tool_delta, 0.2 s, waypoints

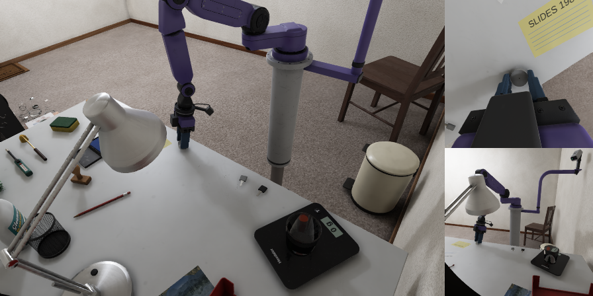R -188 646 767, -20 98 -8, -39 0 92, 37. Camera 674, -4 67 74, 100 6 0

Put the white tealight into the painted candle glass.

R508491481501500500498
